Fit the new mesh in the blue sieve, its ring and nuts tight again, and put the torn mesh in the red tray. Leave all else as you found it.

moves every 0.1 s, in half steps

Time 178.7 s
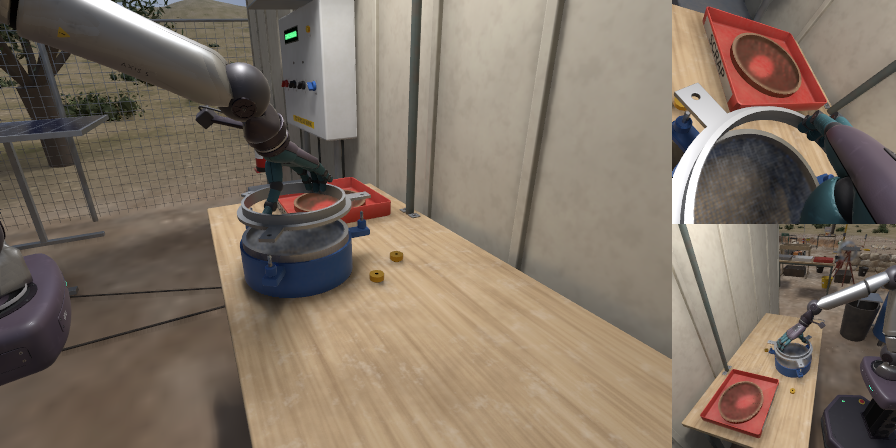C523 R477561413500600500543500590096t513469610i521629607m504629609r488629606l470624585e400471346

R498496500t508475473m498512492r498517486
hold
Rt508474473i501508494r497517485
R498504498500500500500t508474472
R498516496500500504500t509474472i502507493r497517485
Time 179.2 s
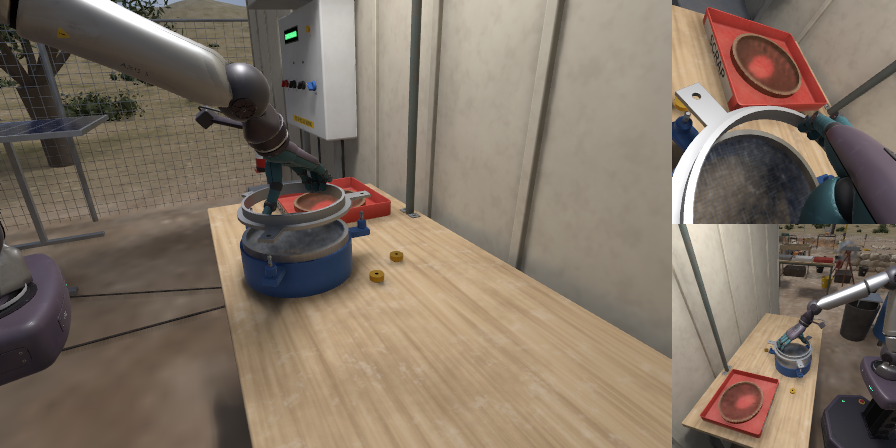C523 R477562413500600500543500590096t515470611i521630608m504630609r488629606l470624585e400471346

R496526494502502506500m498512492
R496530494t509474471r497518484
R496522496
R498512498500500500500m497512492
hold
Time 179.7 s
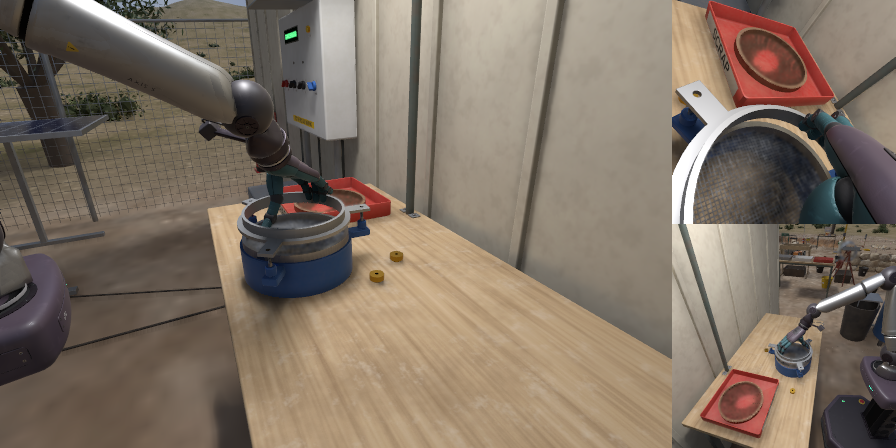C523 R476567413497600501544501590096t515471612i521630606m504630608r488630605l470624585e404472345

Rt509473470i501507496r497518483
hold
Ri501506496r496518483
hold
R498498498t508473469m497511492r496519482
R498500498500498500500
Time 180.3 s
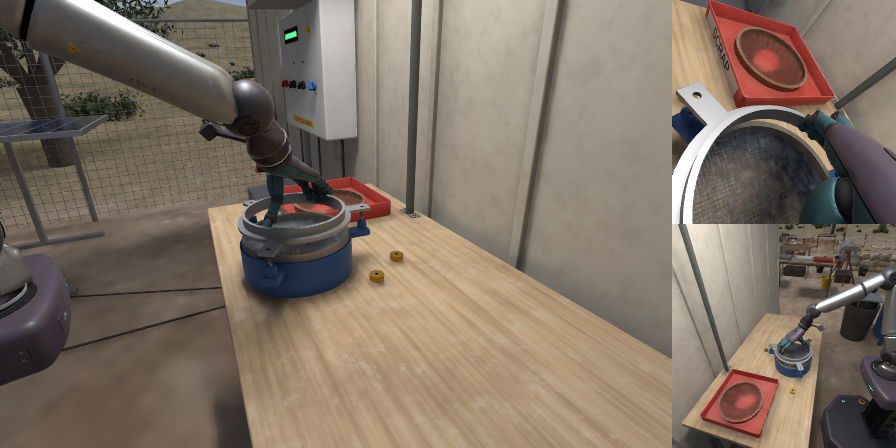C523 R476567413497600501544501590096t516471612i521630607m504630608r488630605l470624585e404472345

R496502496500498502500t509473469
R498504496
R498508498
R498514498i502506496m497511493r496520481
R498520500
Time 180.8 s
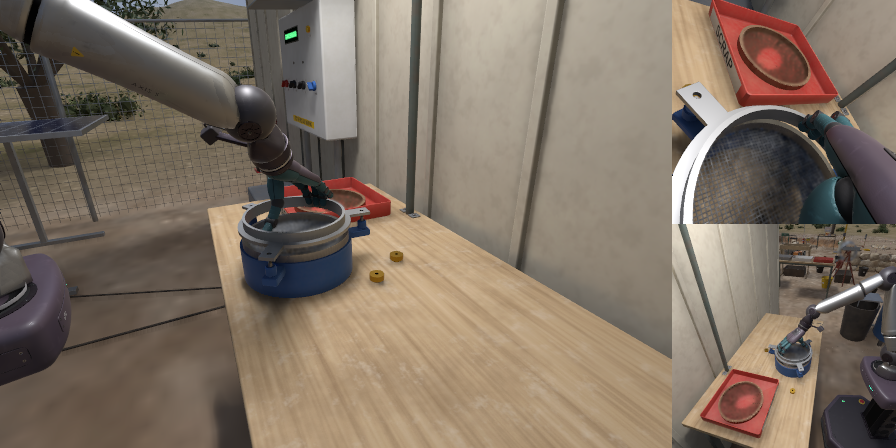C523 R476569412496600501543501590096t515471611i521630607m504630608r488630605l470624585e405473344

R498524500t509473468
R498524500
Rr496520480
R498506498t510473468
hold
Rt511473468r496521480
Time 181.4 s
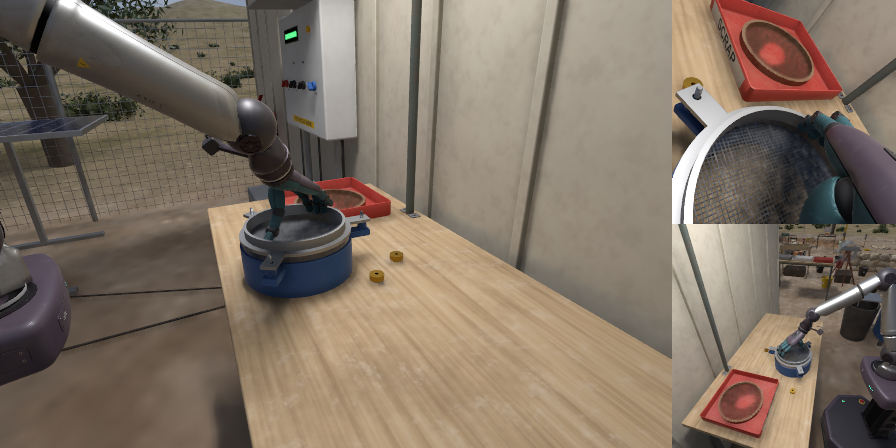C523 R476573412496600501543501590096t515471611i521630607m504631608r488630605l470624585e408474343

hold
Ri503505495
hold
Rt511472468r495521479
R500502498t512472468m497510494
hold
hold
Ri501505497r495522479
Rr495522478
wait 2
Rt503490494i500496504m499498503r499503499l502495506
Rt500496498i499495504m500496504r499498503
Rt499497499i499495504m500495504r500497504l502495505
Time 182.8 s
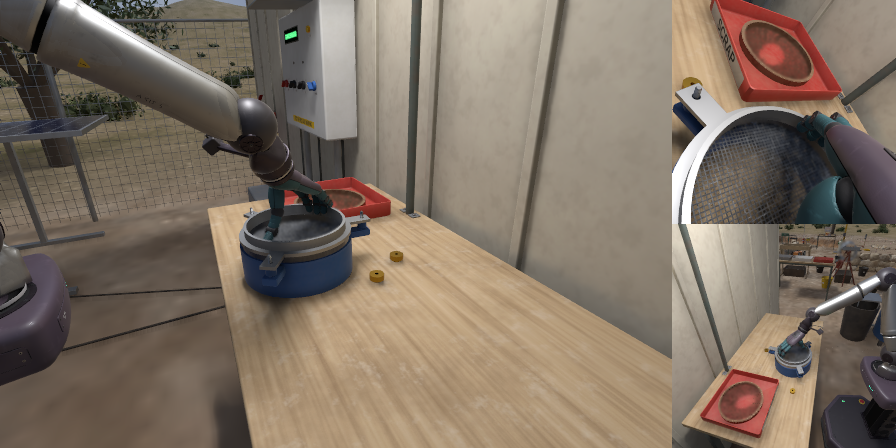C523 R477573412496600501543501590096t516470612i522628609m504629610r488628607l471620589e408474343

Ri499494504m500494504r500495504
Rt499500501i500496504m500494505r500494504l500499501
Rt500502501i500496503m500496503
Rt500503502i500498502
Rt500514507i500492504m500495502
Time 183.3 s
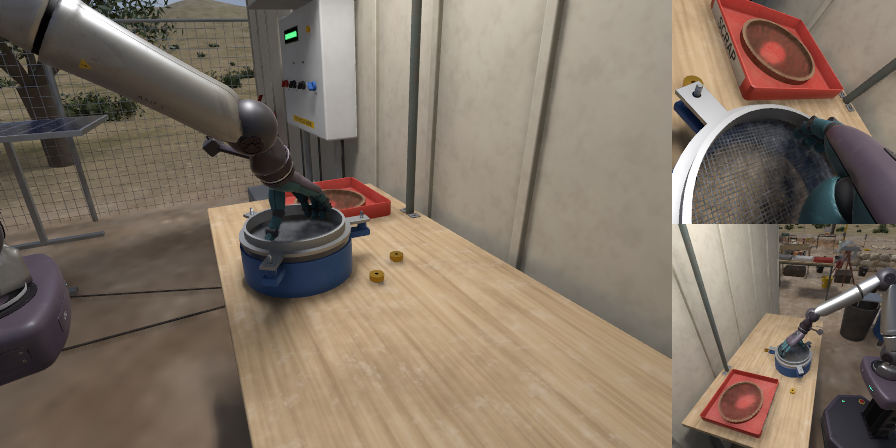C523 R476573412496600501543501590096t515471613i521621614m504622616r487622612l471618591e408475343

Rt501530512i500484507m500490503
Rt502538511i500480507m500488503
R498486500t500489494i500507497m500504498
R498462500
R496438500500500496500
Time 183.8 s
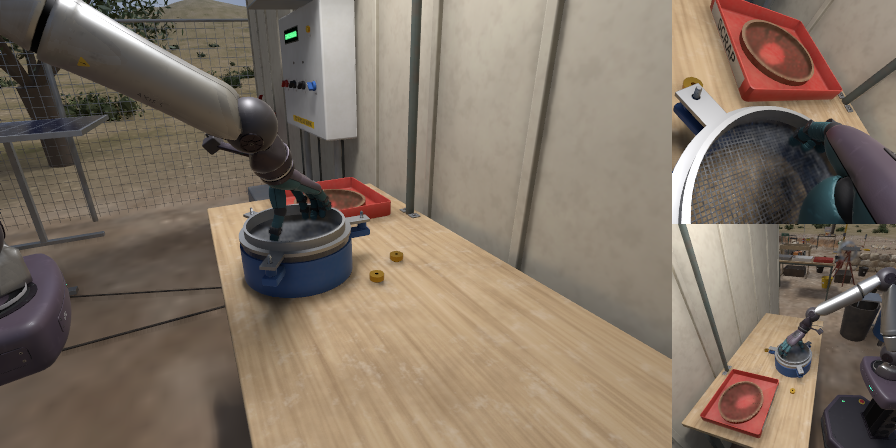C523 R476571412496600501543501590096t515483619i521617617m504618616r487622612l471618591e407474344

R496426500498500492500m500503499
R496438500498500492500m500501500
R498462500t500498499
hold
R498494498
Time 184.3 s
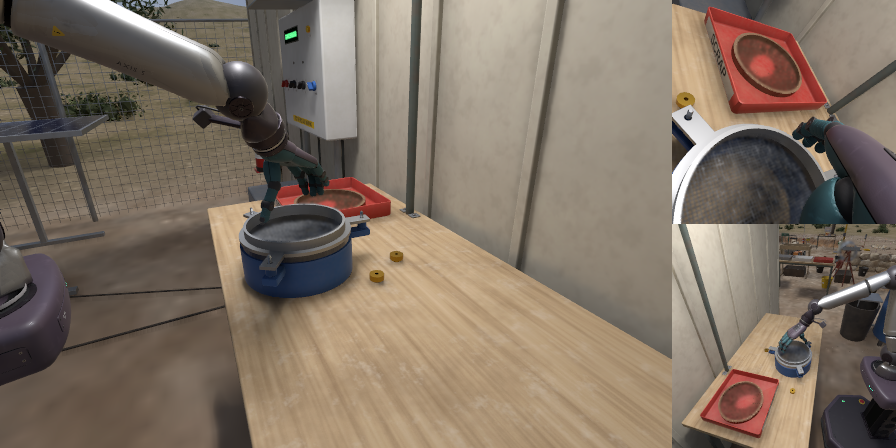C523 R476561412500600500543500590096t515474614i521621615m504621615r487622612l471618591e400470346

hold
hold
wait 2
Ri500499500
Rt501503503i501496504m500498502r500491504l500499501
Rt503508506i502491507m501493506r500456504l500482511
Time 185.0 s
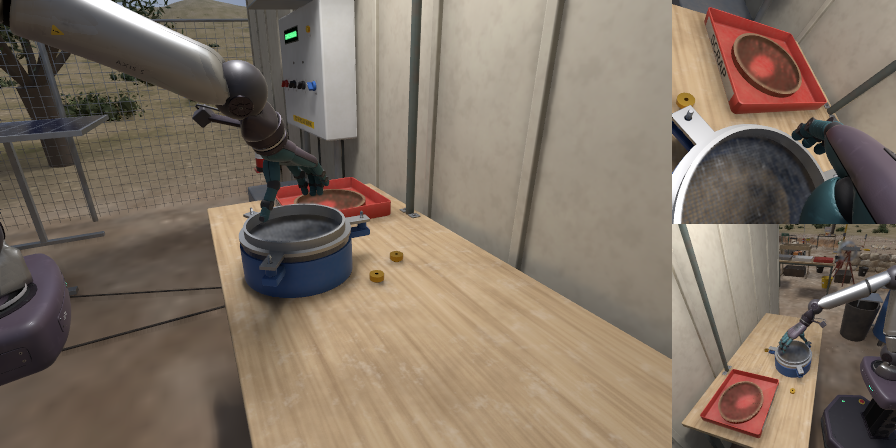C523 R476561412500600500543500590096t515474615i521619617m504620617r487616614l471617592e399470346

Rt501512507i502487508m502488508r501426480l505442510
Rt502512506i502488506m502487507r502432455l507425483
Rt501508504r501465455l506444458
Rr501491475l503477462
Rt498502501m500499501r501499491
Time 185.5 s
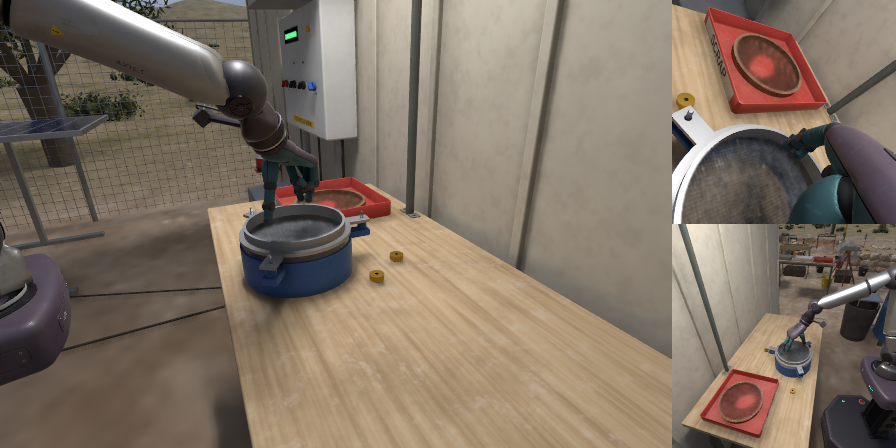C523 R476561412500600500543500590096t517487623i524606624m506606625r490541570l478539565e399470346

hold
R506494500500498500500t498512501i500484501m500487500r500500496l500500496
R520486501m500488500
R548482502500494500500t500513501i500487501m500488500
R582488504500490498500t500512500i500488500m500488500
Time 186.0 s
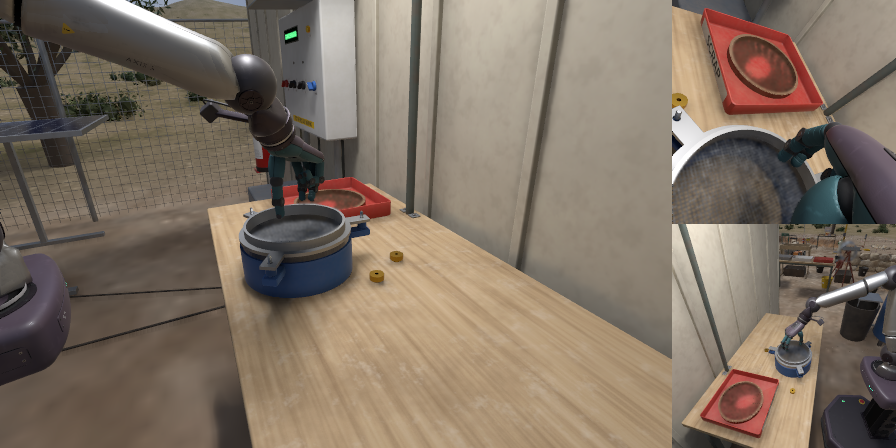C523 R481559412500600500541500591076t515501624i524590626m506593625r490541566l478539560e401471346

R608498505500488500500t500513500i500488500m500488500
R624504508500486500500t500512500i500490500m500488500
R630510508500486500500t500511500i500489500m500488500
R632516509500486498500t500510500i500495500m500489500
R628528508500486498500t500508500i500495500m500495500
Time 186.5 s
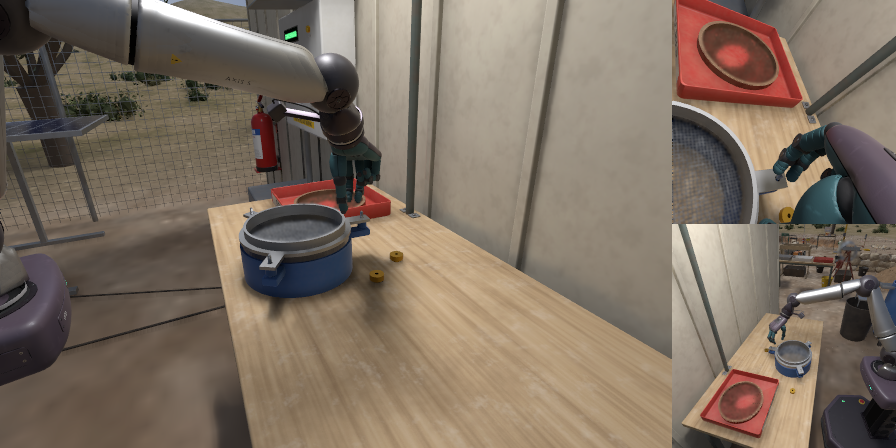C523 R507560414500600500532500595040t515519625i524574626m506574625r490541566l478539560e424484346

R622544508500486498500t500503500m500496500
R606564507500488498500t500499500m500499500
R584588506500490498500t500508499i499494499m500494499r500500499l501501498
R558594503t500501500i500499500m500499500r500499500l501500499
R532588502i500501500r500500501
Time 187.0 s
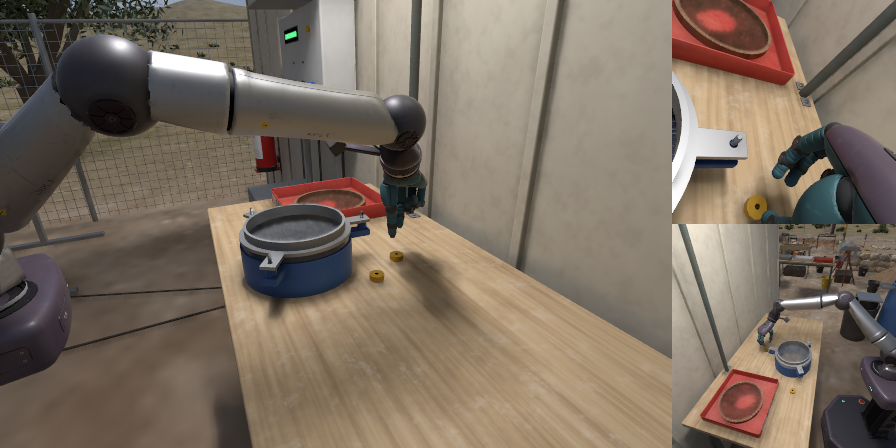C523 R526576416500600500524500597031t515524624i523570625m506570625r490540565l479539559e443505353

R514562501r500500501l500500501
R502536500
hold
R498502500500500500500
R498498500
hold
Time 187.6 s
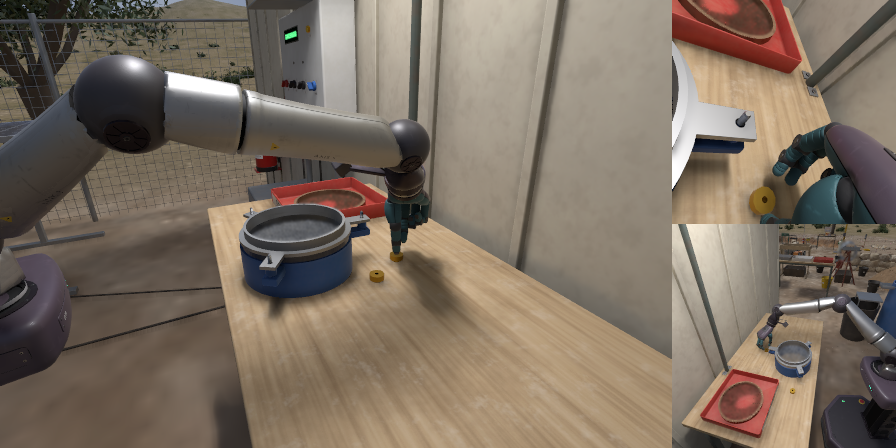C523 R527582416500600500524500597035t515522625i524572626m506571625r490540566l479539560e446510353

R496500500
R496512500
R496526500500498500500
R496534500
R496532500
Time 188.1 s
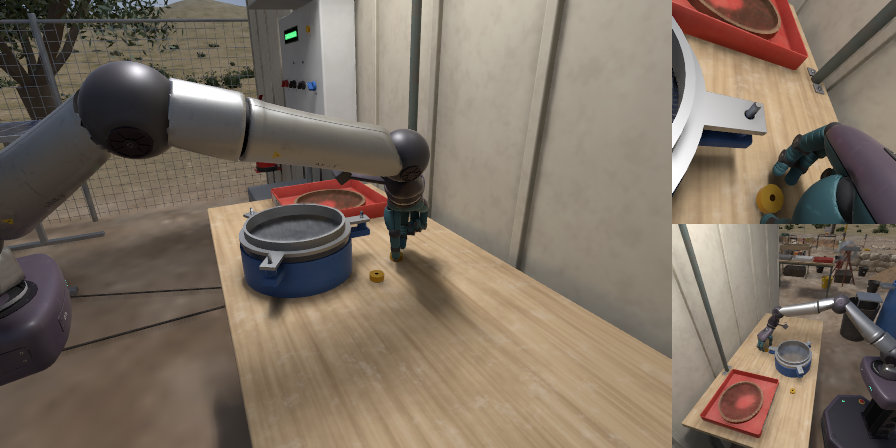C523 R527586416500600500523500597035t515522625i524572626m506571625r490540566l479539560e446511353

R496520500
R498510500
hold
hold
R498498500
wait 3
R498496500
hold
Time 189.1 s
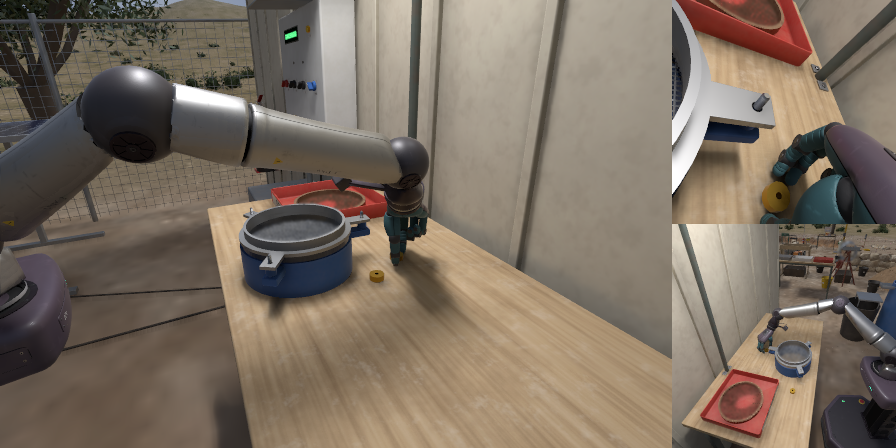C523 R527588416500600500523500597035t515522625i524572626m506571625r490540566l479539560e447512353

hold
Rt500506500i500494500m500495500
hold
Rt500506500i500494500m500495500
Rt500505500i500494500m500495500
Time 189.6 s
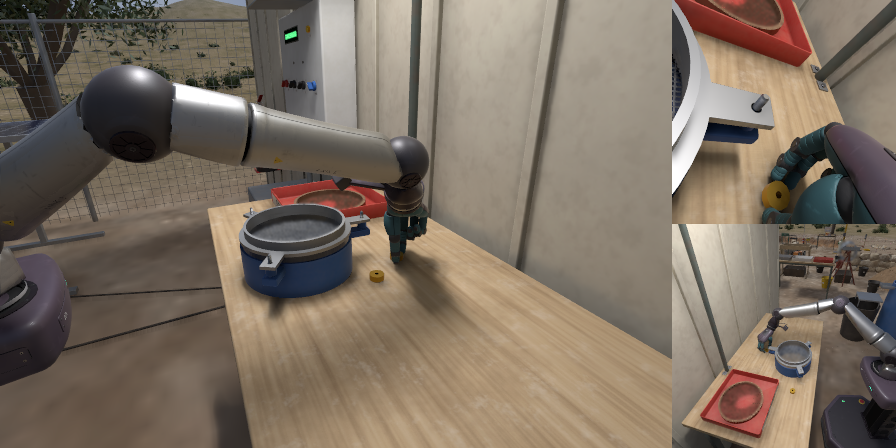C523 R527588416500600500523500597024t515527625i524566626m506566625r490540566l479539560e447512353

Rt500505500i500494500m500495500
Rt499500500i500499500m500495500
Rt500502499i500497499m500499500
Rt501511497i499494498m500497498r500500499l500500499
Rt502519494i499491497m500494497r500500497l501500497
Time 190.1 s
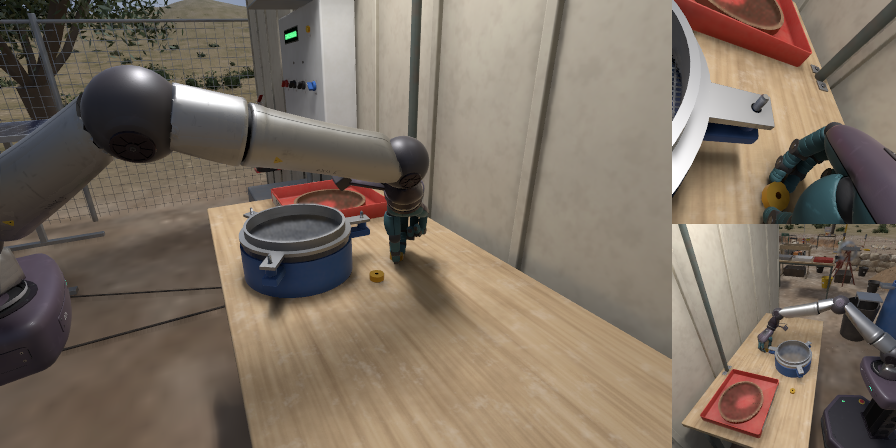C523 R527588416500600500523500597019t515529624i524563626m506563625r490540566l478539559e447512353

Rt502521494i498490497m500492497
R498486500i498489497m500492497r500500497l501501497
R498464500r500500497l501500497
R496436500t502519494i498488496
R494412502500496500500r500500497l500500498
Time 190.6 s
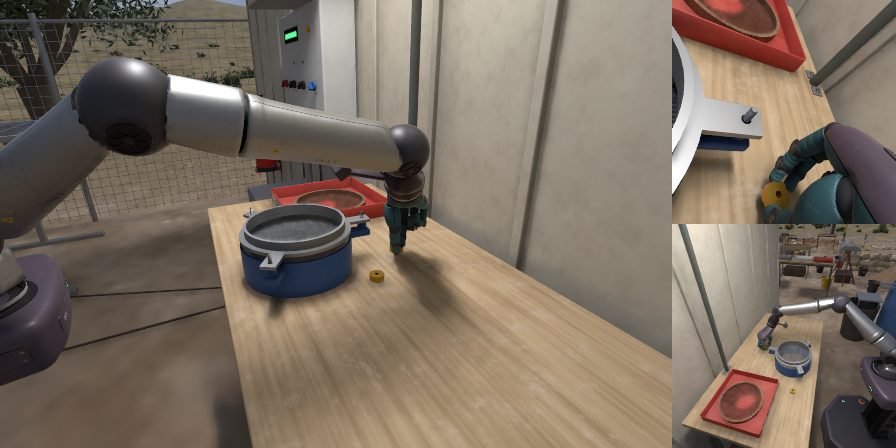C523 R527582416500600500523500597018t515530624i524563626m506563625r490540561l479539555e446511353

R484400505500484500500t503520493m499491496r500501497l500500498
R469398512500464500500i498488496l500500498
R449404519500438500500t503521493r500501497l500501498
R431412527500414500500
R424428528500406500500
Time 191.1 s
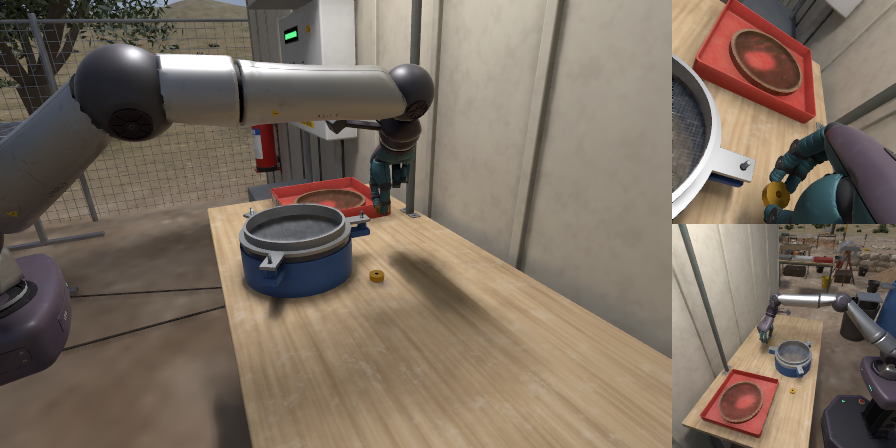C523 R518563419501600500487500599018t515530624i524563626m506562625r490541557l478540552e444507356

R431446527500416502500r500501499l500501499
R449470517500438502500
R469494510500464502500
R486510503r499501499
hold
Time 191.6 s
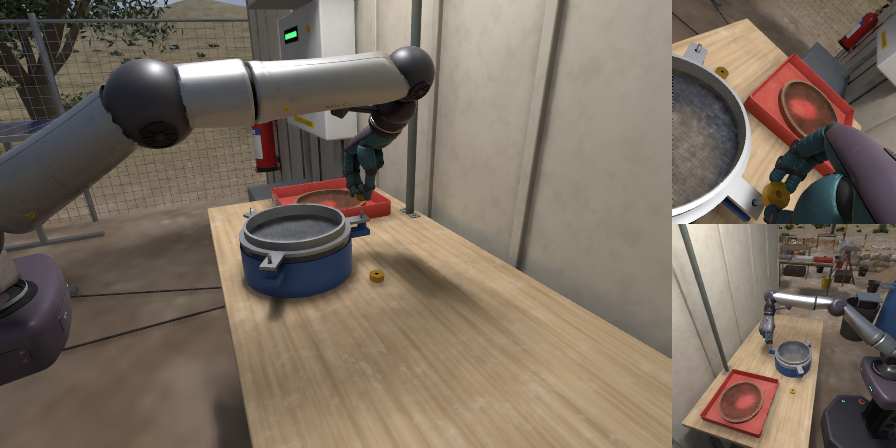C523 R511559422500600500454500589018t515530624i524563626m506562625r490542556l478541551e447511363

hold
hold
hold
R498508500
R498516502
R498524502
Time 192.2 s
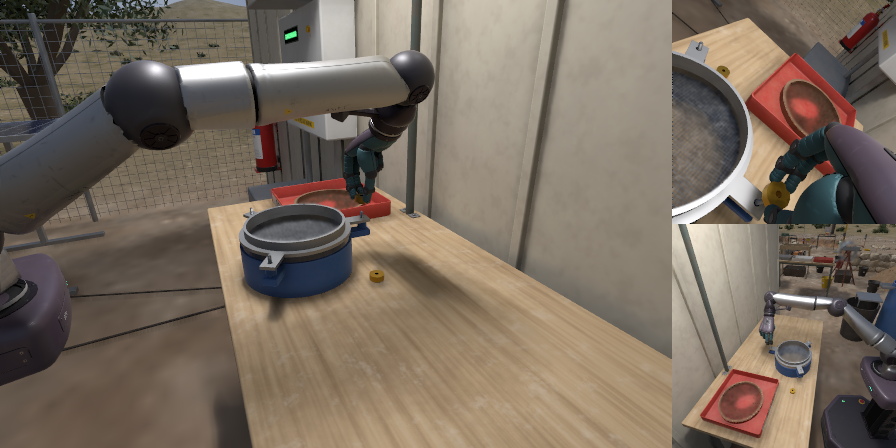C523 R511560423500600500454500589018t515530624i524563626m506562625r489543556l478541551e447511363

R498524500
R496524500
R496520500
hold
R498504500
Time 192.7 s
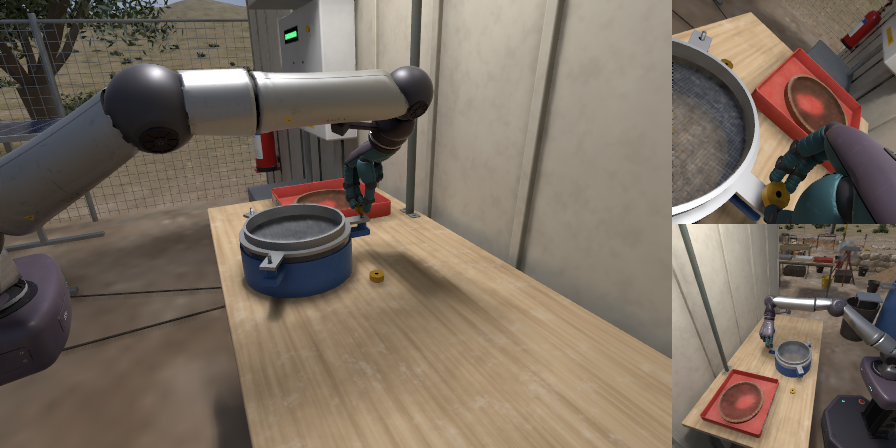C523 R510565423500600500454500589018t515530624i524563626m506562625r489543556l478541551e447512362

hold
hold
hold
R498506500
R498512500
R498512498
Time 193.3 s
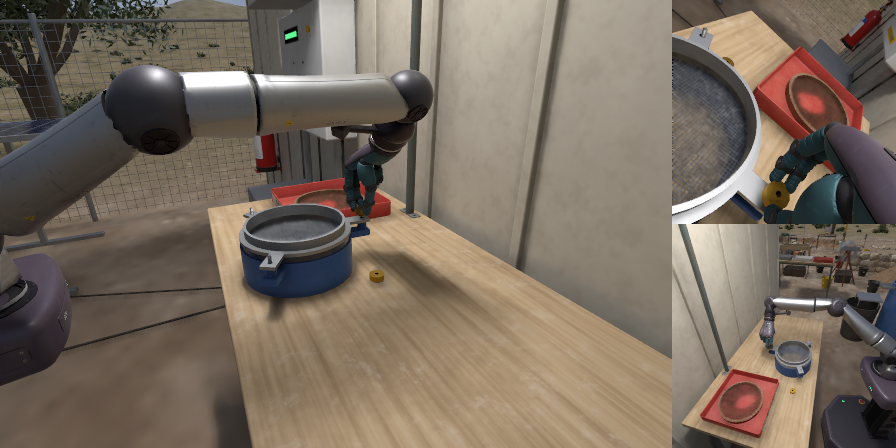C523 R511567423500600500454500589018t515530624i524563626m506562625r489543556l478541551e447512362

R498506498500506500500
R498502500500536498500
R498502500500572498500e459432438
R498502500500608498500
R498502500500628500500
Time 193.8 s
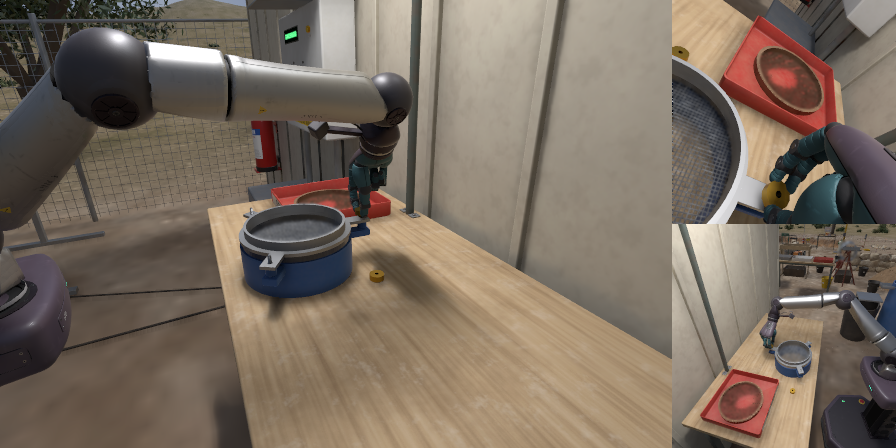C523 R511567423500600499493501600017t515530624i524563625m506561624r489543556l478541551e442504354

R498502500500638500500
R498504500500640500500
R496504500500636498500i498488496m500494498
R496504500500630498500
R498504500500620496500
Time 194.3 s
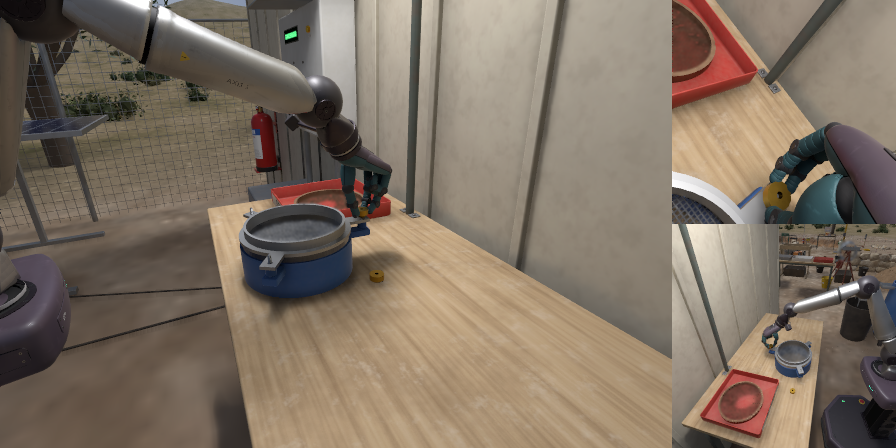C523 R510567423499600499578501563017t514529624i524562625m506561624r489543556l478541551e422481363

R498502500500612498500
R498502500500610498500
R498502500500614498500
R500502500498622498500
R500500500496630498500
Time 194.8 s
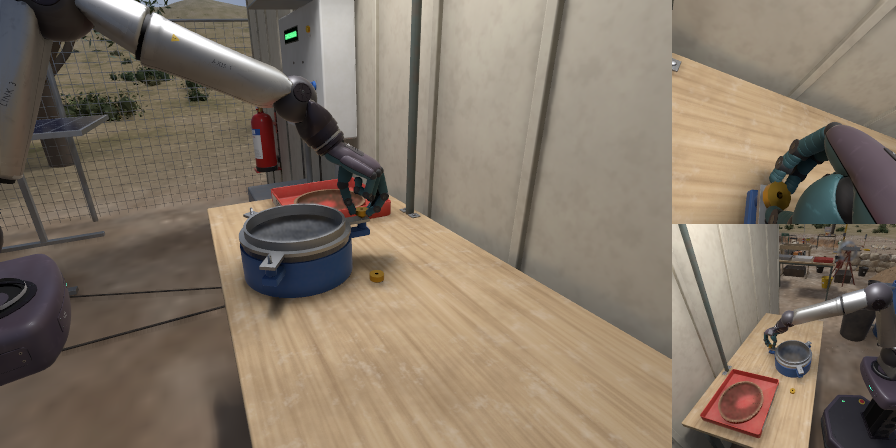C523 R510567423499600501599501486017t513529624i524562625m506562624r489543556l478541551e407478393

R500500502496636498500
R500500502496640498500
R500500502498642498500
R500500502498638500500t506522493m500493497
R498500502498628500500
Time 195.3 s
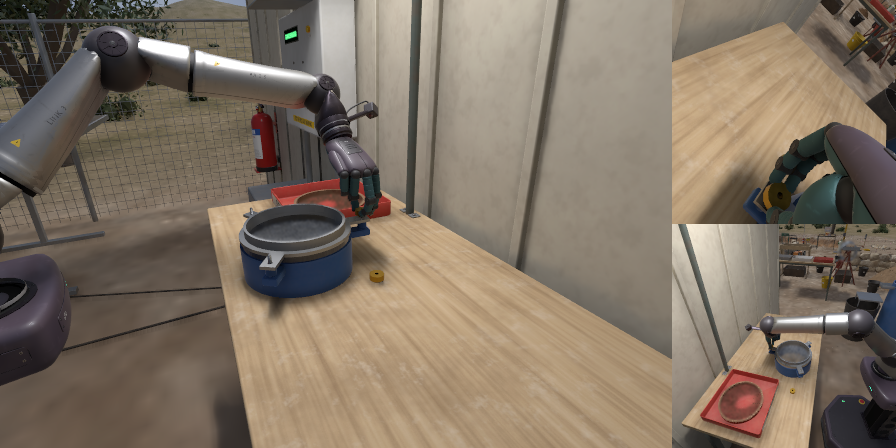C523 R510567423501600501543500410018t512529624i524562625m506562625r489543556l478541551e412497416

R498502500498594502500
R498500500498554502500
Rt508522493m500491497
hold
hold
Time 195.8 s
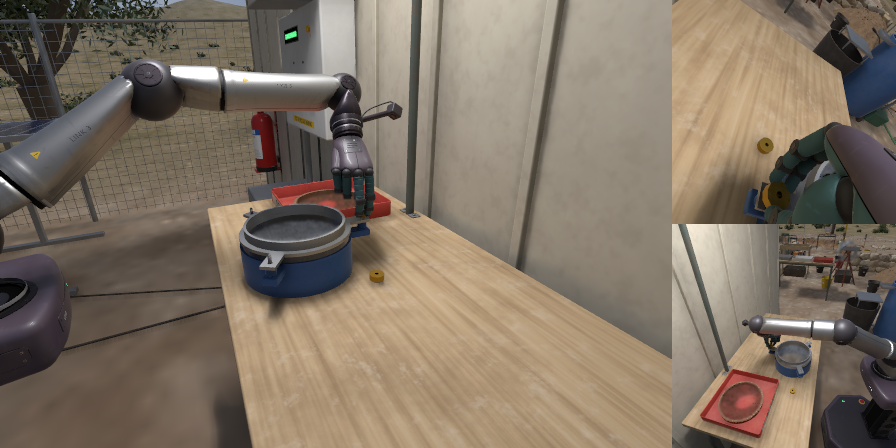C523 R510567423500600500512500401018t514530624i524563625m506562625r489543556l478541551e422509417

hold
R500502500500498500500t504514496i499492498m500495498
Rt501503499i500498499m500499499
R500502500500496500500t500498500i500501500m500502500
R500500500500490500500t500496500i500503500m500503500
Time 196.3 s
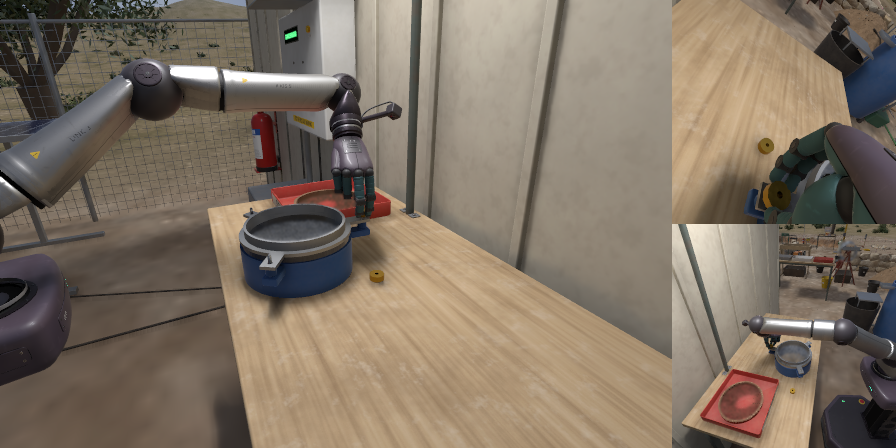C523 R510567423500600500513499401021t514528624i524564625m506564625r489543556l478541551e422509418

R500500500502460500500t500494500i500507500m500507500r500500501l500500501
R498496500500426500500t501493500i499508500m500508500r500500503
R496494500500392500500t501496500i500505500m501507500r500499503l501498505
R496494498500372500500t501499500i500502500m501503500r500498507l501499503
R498496498500362500500r500499504l501497504
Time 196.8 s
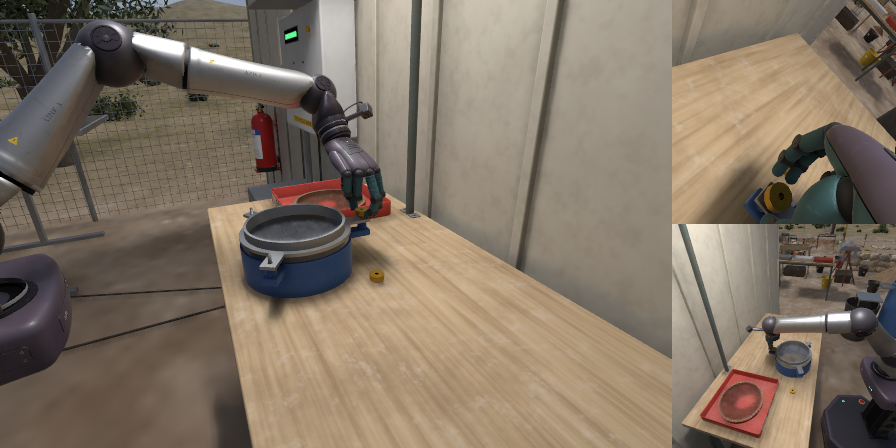C523 R511567423500600500568500426035t515522624i524572626m506572625r490541562l478540555e410494415

R498496498500358500500m500499500r500501504l501498503
R496496500500362500500r500500502l501499503
R496496498500366500500r500500502
R498496498500374498500
R500496498502382498500r500499501l500501501
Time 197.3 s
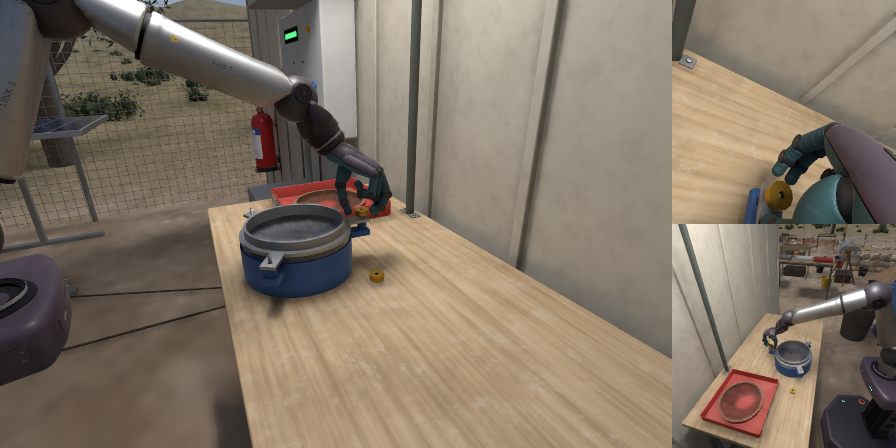C523 R510567423498600499599502513034t515522624i524572625m506572625r490541565l479538558e408478392

R500494498502386498500r500499501e570496339
R500494498502386498500
R500494498502382498500r500500501l500500501
R502494498504376498500
R502494498504368500500
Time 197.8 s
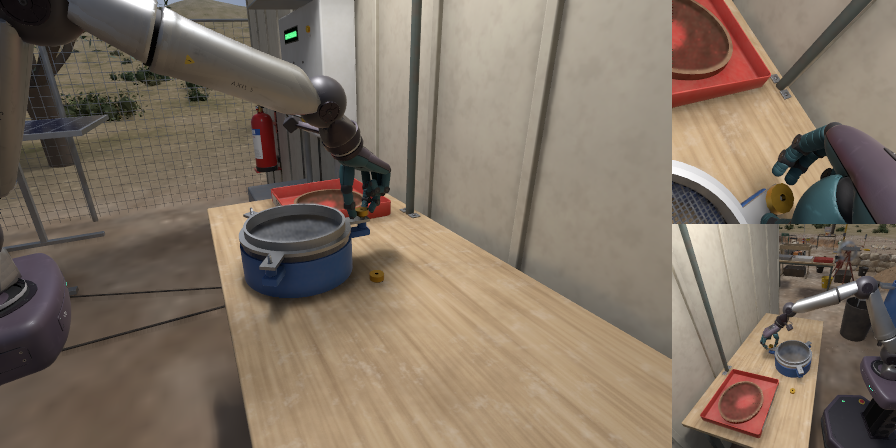C523 R510567424500600498557502582034t515522624i524572625m506572625r490540566l478539560e423482362

R502494496506362500500
R502496494504358502500
R500500494504364502500
R500502494502376502500
R496502494502410502500
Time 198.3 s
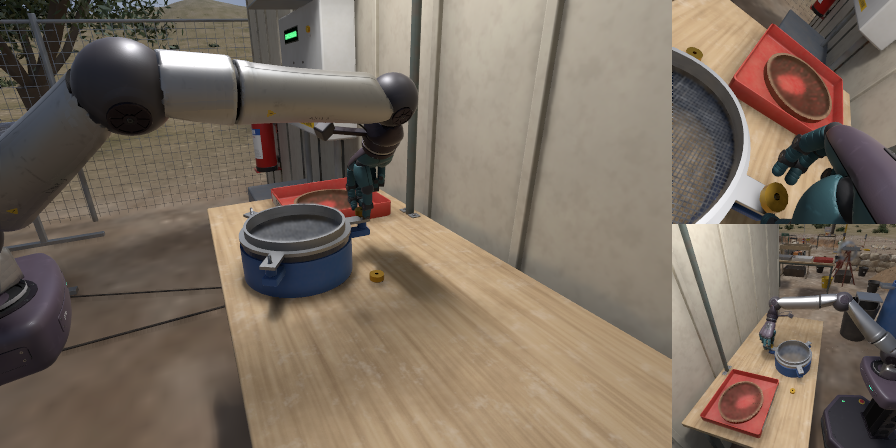C523 R511567423501600500467501594034t515522624i524572625m506572625r490540566l478539560e444506357

hold
R496498496500480502500
hold
hold
R498500498
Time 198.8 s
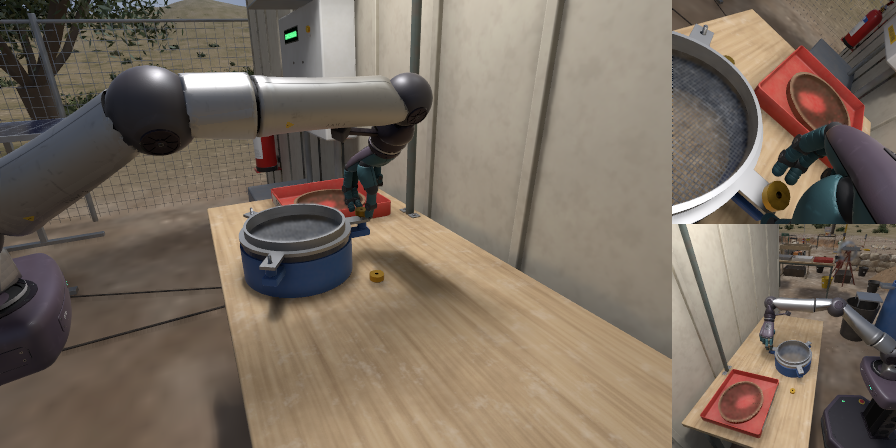C523 R510567423500600500454500589034t515522624i524572625m506572625r490540566l478539560e447512362

hold
Rt500503500i500496500m500497500
Rt500505500i500495500m500496500
R498498500i500495500m500496500
Rt500504500i500494500m500496500
Rt500504500i500494500m500496500
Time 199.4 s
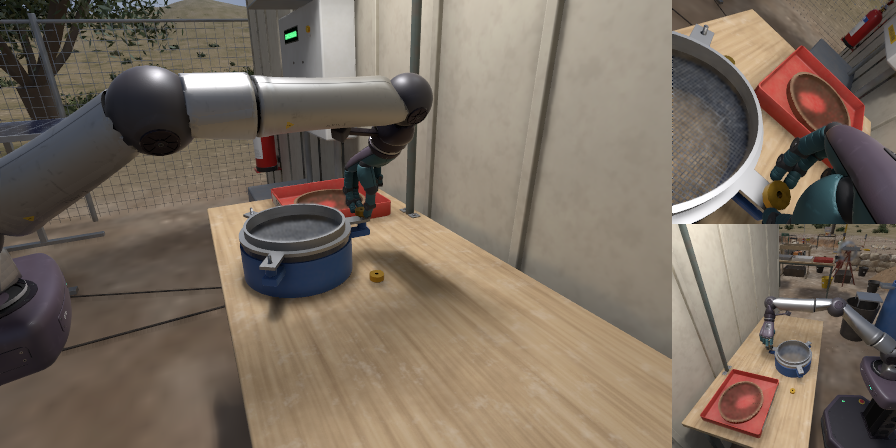C523 R510567423500600500454500589023t515527624i524565626m506566625r490540566l478539560e448512362

Rt500504500i500494500m500496500
Rt500499500i500499499m500496500
Rm500495500
Rt500508498i499494498m500498499r500500499l500500499
Rt501516496i498491498m500496498r500500497l501500497
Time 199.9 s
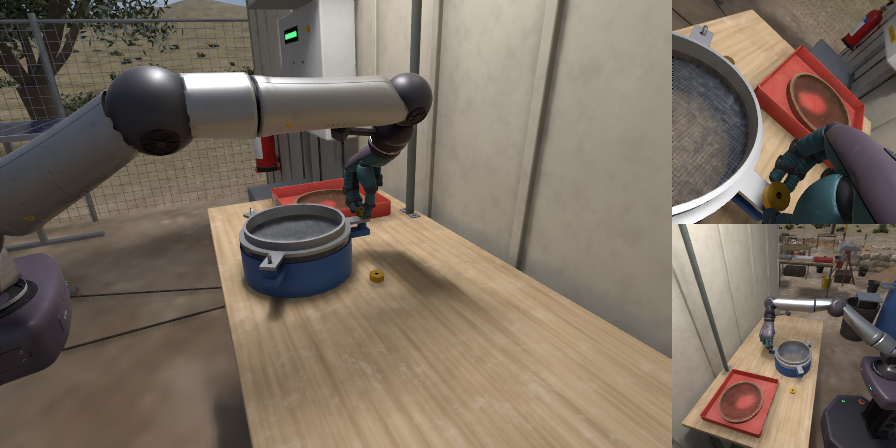C523 R510567423500600500454500589020t515528624i524562625m506563625r490540566l478539559e447513362

R498500498500502500500t501518495i498491498m500495497
R498498500500530500500t501516496r500500497l501501497
R498498500500566500500i499491498r500500497l501501497
R498498500500602498500
R498498500500624498500r500500497l500500498
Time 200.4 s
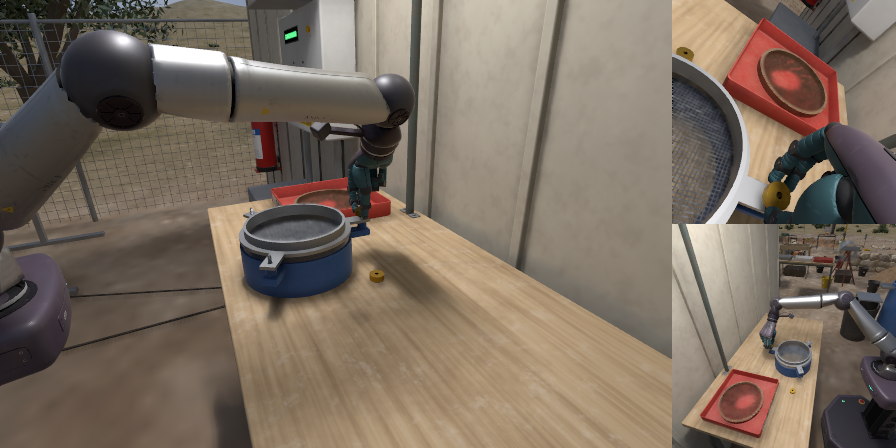C523 R510567423500600499490501599018t514529624i525562626m507563625r490540561l479540555e443504355

R498498500500636498500r500500497l500500498
R498500500500640498500
R498500500500636498500t505518494i498492497m499494497r500501497l500501498
R498500500500628498500t506520494i498491497m499493497l500501498
R498500500500620498500t506522493i497490497m499491497
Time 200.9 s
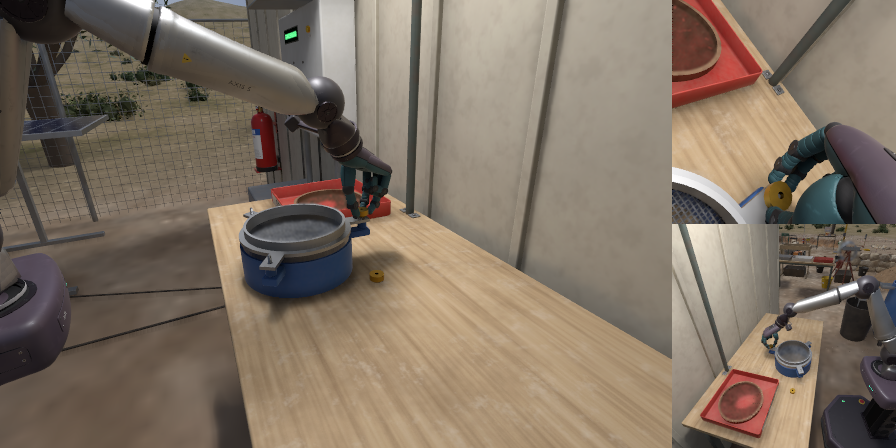C523 R510567423499600499576502565017t513529624i525561625m506563624r490541557l478541552e422481362

R498500500500614496500t506521493i497489496r500501499l500501499
R500498500500610498500m500492497
R500498500498612498500r500501499
R500498500498618498500
R500498502496628498500
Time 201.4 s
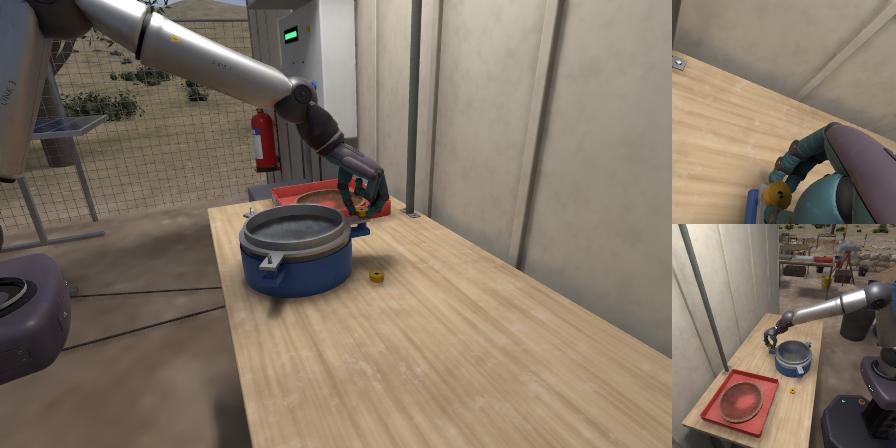C523 R510567423499600501600501498017t515530624i524562625m506562624r490542556l478542551e408478392

R500496502496634498500
R500496502496640498500
R500496502496642498500
R500496502496638500500
R498498502496628500500
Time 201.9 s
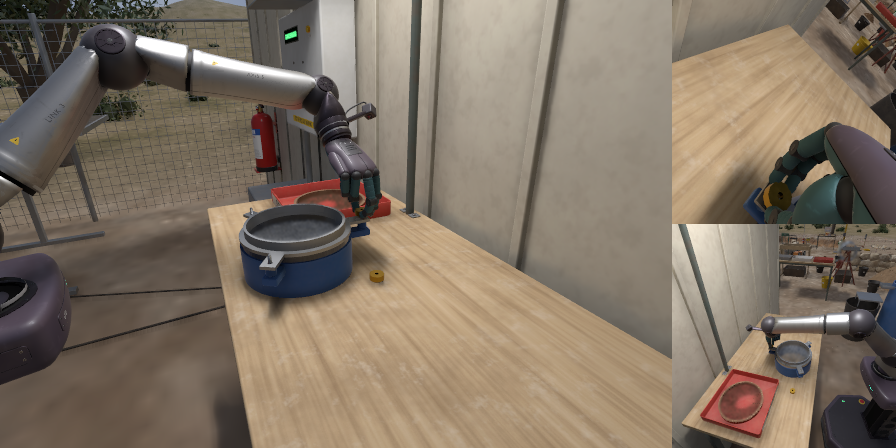C523 R510567423501600501546501411018t514529624i524561625m506562625r490542556l478542551e411496416

R498498502498600502500
R498498502498560502500
hold
hold
hold
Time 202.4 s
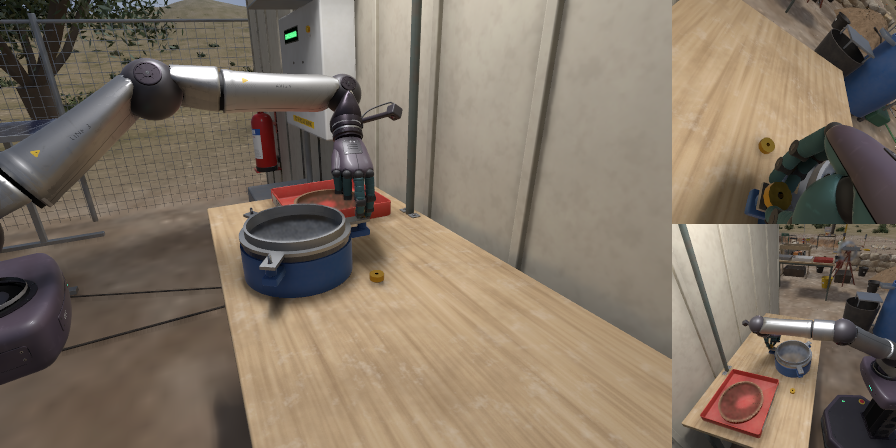C523 R510567423500600500512500401017t514530624i524562625m506563625r490542556l478542551e422509418

hold
Rt503511497i499494498m500496498
R498496502500498500500t500499500i500499500m500499500
R498496500500496500500t500498500i500502500m500502500
R498498500500490500500t500496500i500504500m500504500
R498498502500460500500t501493500i500509500m500508500r500499502l500499501
R498496500500426500500t501494500i499509500m500508500r500497503l500499503
